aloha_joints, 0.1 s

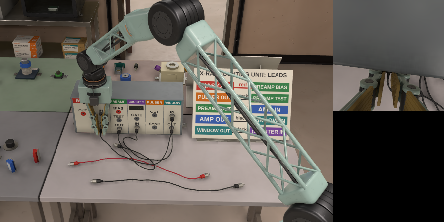R joints 40 48 82 -3 49 51, 722 -591 59, 0 -4 -100, -100 -1 1, 13. Torso joints 33. Camera 431 693 1087, 1 -81 -58, -100 -3 2
[0.694, 0.835, 1.430, -0.047, 0.854, 0.894, 0.07, 0.033]

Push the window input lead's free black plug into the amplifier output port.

[0.703, 0.843, 1.413, -0.046, 0.856, 0.884, 0.00, 0.033]
